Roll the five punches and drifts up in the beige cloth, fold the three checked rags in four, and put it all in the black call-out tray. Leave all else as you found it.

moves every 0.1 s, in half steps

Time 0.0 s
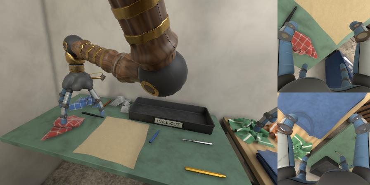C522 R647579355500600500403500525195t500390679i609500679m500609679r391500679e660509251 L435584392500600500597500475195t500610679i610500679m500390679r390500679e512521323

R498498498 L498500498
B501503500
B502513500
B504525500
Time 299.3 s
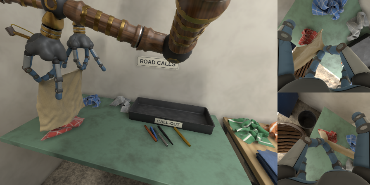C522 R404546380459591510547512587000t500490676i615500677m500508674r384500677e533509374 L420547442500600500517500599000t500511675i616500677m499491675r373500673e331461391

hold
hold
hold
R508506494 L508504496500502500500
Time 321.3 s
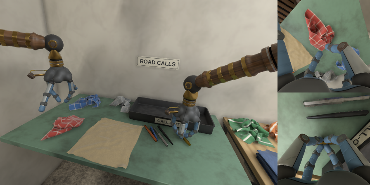C522 R563619399500600500550500587014t500482677i516497676m497516676r484503676e612490327 L400585415500600499400500508018t500519679i646500658m500481679r357500660e312500360

R500478498
R498476496
R500474498
R500474498t499509495i491509495m509492495
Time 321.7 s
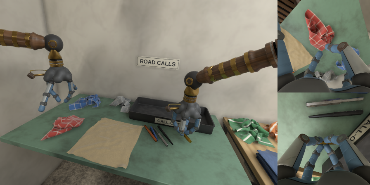C522 R563614399501600500550499587014t500482677i516497676m497516676r484503676e613487326 L400585415500600500400500508018t500519679i646500658m500481679r357500660e312500360

R500484498
R500492498
Rt499509495i491510495m510491495
hold
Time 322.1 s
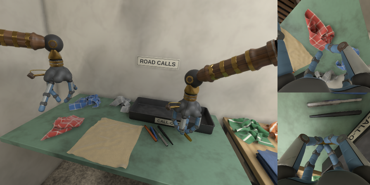C522 R563612399500600500550500587014t500483677i516498676m498516676r484503676e614486326 L400585415500600500400500508018t500519679i646500658m500481679r357500660e312500360

R498498498500498502500
R492492496500494502500e498494508
R482486491500490500500t499508495i491511494m511491494e497488510
R469482488500486500500e495488514
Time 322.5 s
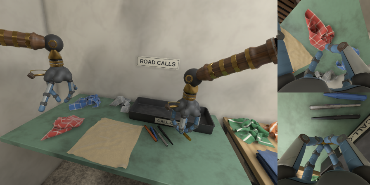C522 R562611398500600500546500589014t500483676i516498676m498517676r484503676e614485326 L400585415500600500400500508018t500519679i646500658m500481679r357500660e312500360

R457482488500482500500e491492520
R448484491500482500500e487494525
R448486493500484500500e484498527
R448488493500486500500e482500529
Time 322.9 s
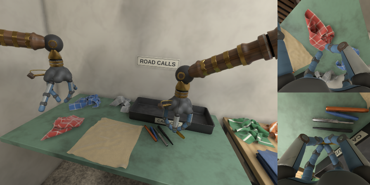C522 R550608396500600500533500594014t500483676i516498676m498517676r484503676e612483331 L400585415500600500400500508018t500519679i646500658m500481679r357500660e312500360

R446492493500486500500e482502527
R448494495500484500500e480502529
R448496495500484502500e478502531
R448496497500482502500
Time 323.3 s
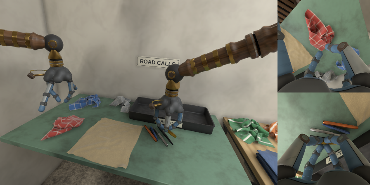C522 R538607395500600500521500598014t500483676i516498676m498517676r484503676e608483337 L400585415500600500400500508018t500519679i646500658m500481679r357500660e312500360

R448498497500478500500
R448498497502478500500
R448498499502480500500t499508496m511490494
R446498499500482502500t499508496e468506536
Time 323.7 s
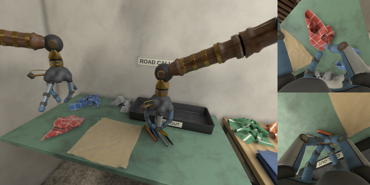C522 R526607396500600500505500600014t500483676i516498676m498517676r484503676e602485344 L400585415500600500400500508018t500519679i646500658m500481679r357500660e312500360

R448498499500484502500t499508496e466506536
R448498501500484500500t499508495e466506534
R448500501500484500500t499508495e464508534
R448500501502484500500t499508495i491511495e466506532
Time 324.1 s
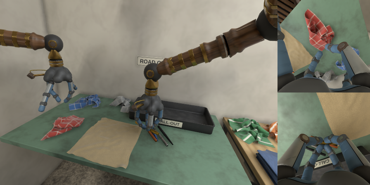C522 R514608396500600500493500600014t500483676i516498676m498517676r484503676e595486351 L400585415500600500400500508018t500519679i646500658m500481679r357500660e312500360

R450498499502484500500t499508495e464506532
R450498499500484500500t499508495e462506532
R450500501500482502500t499508495
R448500503500482502500t499508495
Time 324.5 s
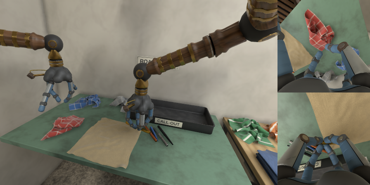C522 R504608397500600500481500598014t500483676i516498676m498517676r484503676e587487358 L400585415500600500400500508018t500519679i646500658m500481679r357500660e312500360

R450500501500482500500t499508496
R448500501502480500500t499508496e456502532
R448500501502478500500t498508495
R450500503500478500500t498508495
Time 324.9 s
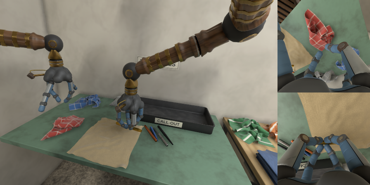C522 R491609398500600500464500593014t500483676i516498676m498517676r484503676e578488364 L400585415500600500400500508018t500519679i646500658m500481679r357500660e312500360

R450502503500482502500t498508495
R450504503502486502500t498508495
R450506503502490500500t498508495e453510523
R450508503500492500500t498508495i491511494e449510523
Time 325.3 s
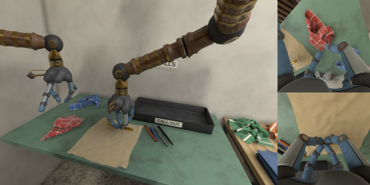C522 R479610399500600500455500589014t500483676i516498676m498517676r484503676e568490369 L400585415500600500400500508018t500519679i646500658m500481679r357500660e312500360

R452512503500490500500t498508496m511489493e455514517
R464524502502490502500t498508496e461520512
R478534501502490502500t498507496
R490530499t498508495r510488494
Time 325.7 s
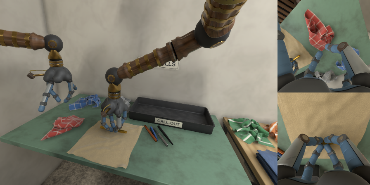C522 R472617400500600500449500586014t500483676i516498676m498517676r484503676e560494372 L400585415500600500400500508018t500519679i646500658m500481679r357500660e312500360

R498522496t498508495
R502510496t498508495
Rt498507496
Rt498507496
R500496498500500500500t498507496
